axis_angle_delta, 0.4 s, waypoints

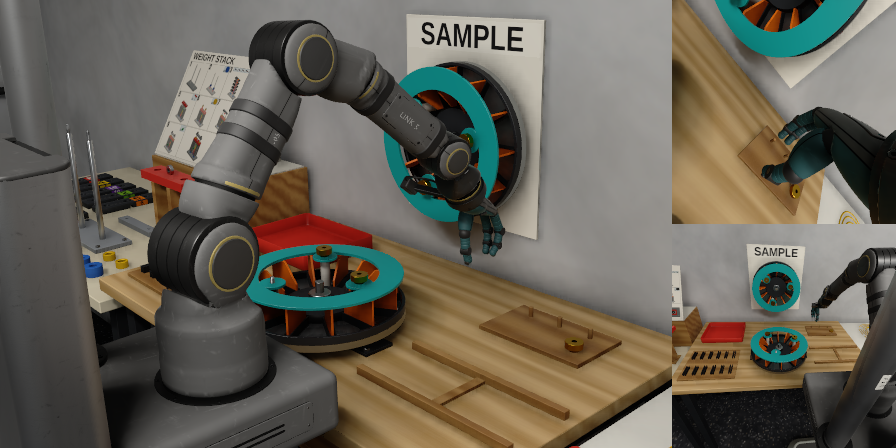R 584 38 949, -1 -1 -100, 100 9 -1, 42, tips 13 12 104, 18 67 105, 3 67 105. Base. Camera -383 -813 1430, 59 74 -31, 78 -63 -4

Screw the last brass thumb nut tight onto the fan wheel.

position: 4.5 -12.5 -2.1; rotation: 0.02 -0.01 1.00 15.4; gripper: 4.3; thumb: 0.0 0.0 0.0; index: 0.0 0.0 0.0; middle: 0.0 0.0 0.0
base: 0.0 0.0 0.0
